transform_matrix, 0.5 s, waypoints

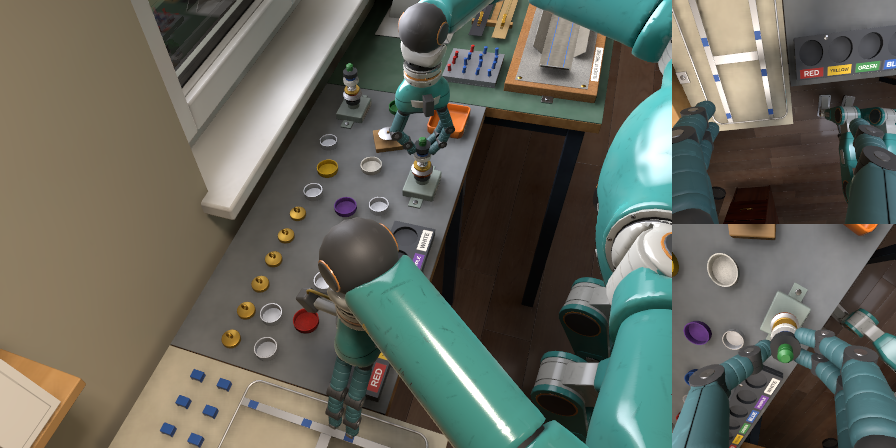R 472 10 112, 0 0 -100, -77 -64 0, 19, tips 0 -19 145, 12 18 147, -12 16 147. L 331 460 175, 0 0 -100, 0 -100 0, 126, tips 0 75 145, 12 -74 147, -12 -74 147. Base. Camera 154 717 834, 39 -51 -77, -86 -50 -11
right matrix: 0.641 -0.768 -0.004 0.472 -0.768 -0.641 0.001 0.010 -0.003 0.002 -1.000 0.112; gripper: 0.019; thumb: 0.000 -0.019 0.145; index: 0.012 0.018 0.147; middle: -0.012 0.016 0.147
left matrix: 1.000 -0.001 0.000 0.331 -0.001 -1.000 0.000 0.460 0.000 0.000 -1.000 0.175; gripper: 0.126; thumb: 0.000 0.075 0.145; index: 0.012 -0.074 0.147; middle: -0.012 -0.074 0.147
base: 0.000 0.000 0.000

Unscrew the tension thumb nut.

right matrix: 0.925 -0.379 0.001 0.472 -0.379 -0.925 0.006 0.010 -0.001 -0.006 -1.000 0.112; gripper: 0.028; thumb: 0.000 -0.023 0.146; index: 0.012 0.023 0.147; middle: -0.012 0.021 0.147
